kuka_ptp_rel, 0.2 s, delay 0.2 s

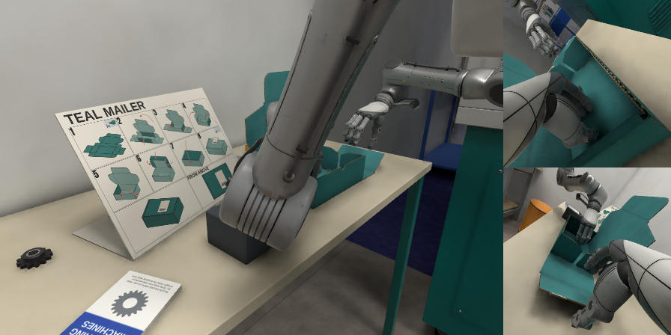R joints 29 33 -14 72 92 -90 -84, 595 -259 71, -3 30 -95, -11 95 31, 83, tips 10 -1 134, 25 99 136, 6 98 135, -11 100 131. L joints 11 18 -42 107 28 -63 -29, 507 37 21, 20 4 -98, -30 95 -2, 30, tips 15 -27 134, 25 -74 136, 6 -74 135, -11 -75 131. Torso joints 859. Base. Camera -145 513 372, 84 -41 -36, -44 -90 -1

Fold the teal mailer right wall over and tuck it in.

R: PTP_REL {A1 -0.39, A2 -1.10, A3 -0.59, A4 -0.84, A5 -0.79, A6 1.07, A7 -0.94}
R: GRIP(59.2)
R: SET_thumb({thumb_x 1.0, thumb_y 6.0, thumb_z 0.0})
R: SET_index({index_x 0.0, index_y -5.4, index_z 0.0})
R: SET_middle({middle_x 0.0, middle_y -2.4, middle_z -0.1})
R: SET_ring({ring_x 0.1, ring_y -3.3, ring_z 0.0})
L: GRIP(39.8)
L: SET_index({index_x 0.0, index_y -0.3, index_z -1.0})
